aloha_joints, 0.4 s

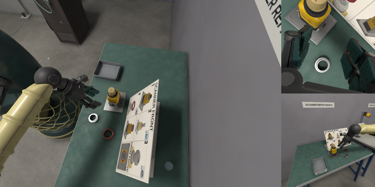R joints 134 68 68 133 88 82 51, 605 -294 173, 49 -2 -87, 17 -98 12, 63. Torso joints 430. Camera 792 -606 813, 7 44 -89, 99 -12 2
[2.347, 1.195, 1.190, 2.313, 1.543, 1.431, 0.895, 0.56, 0.430]

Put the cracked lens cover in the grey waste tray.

[2.324, 1.115, 1.193, 2.315, 1.307, 1.319, 1.197, 0.56, 0.430]
